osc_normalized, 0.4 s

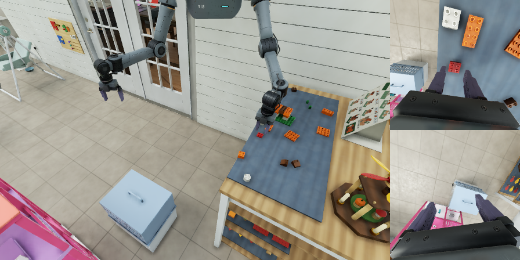R 415 -602 1007, 0 0 -100, 0 100 0, 94. L 568 291 919, 0 0 -100, 50 87 0, 43. Base. Camera 1385 -20 1698, -71 -6 -70, -6 100 -2

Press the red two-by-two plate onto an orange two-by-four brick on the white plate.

[0.000, 0.000, 0.000, 0.000, 0.000, 0.000, -1.00, -0.006, -0.004, -0.100, 0.000, -0.001, -0.016, 0.09, 0.000, 0.000, 0.000]
